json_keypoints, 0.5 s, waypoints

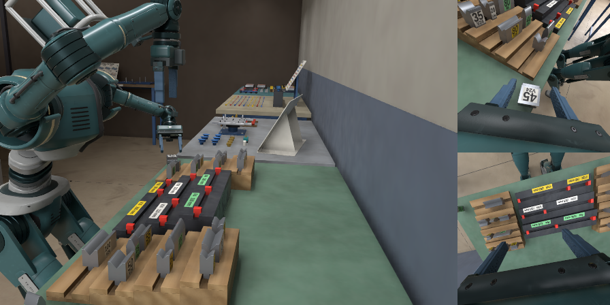R 397 -126 368, 0 0 -100, 0 100 0, 110. L 235 523 66, 26 -73 -64, -94 -34 1, 69. Base. Camera 665 -1099 470, -11 96 -24, 99 11 3
{"right": {"points": [397.2, -126.4, 487.7, 397.0, -191.1, 367.6, 397.4, -61.1, 367.8]}, "left": {"points": [204.8, 609.8, 142.2, 193.7, 507.7, 65.9, 277.2, 537.7, 65.3]}, "base": [0.0, 0.0, 0.000]}

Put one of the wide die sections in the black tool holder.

{"right": {"points": [397.2, -126.3, 487.5, 397.0, -191.2, 367.4, 397.3, -61.2, 367.6]}, "left": {"points": [205.7, 611.5, 94.5, 196.3, 509.6, 17.6, 279.5, 540.5, 17.9]}, "base": [-0.2, -0.1, 0.000]}
